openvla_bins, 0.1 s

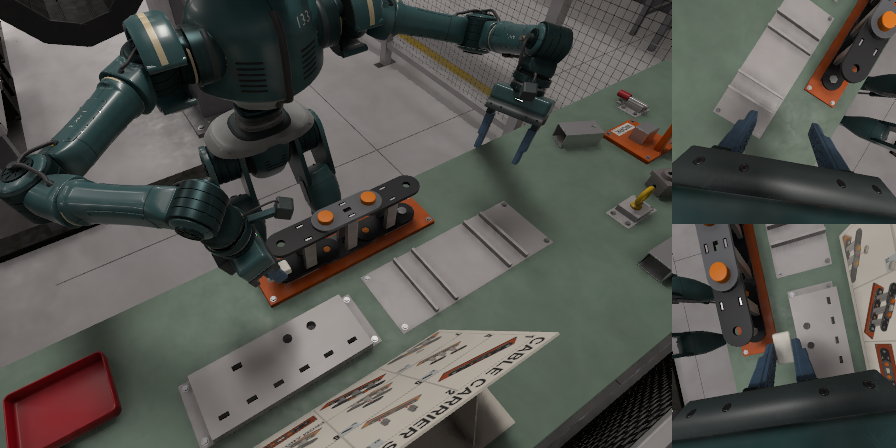R -102 74 689, 33 44 84, 52 65 -55, 23. L 332 -152 852, -24 82 52, -78 -48 40, 72. Base. Camera 746, -1 -64 -77

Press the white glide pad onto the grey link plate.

138 116 136 128 128 128 28 128 128 128 128 128 128 166 128 128 128
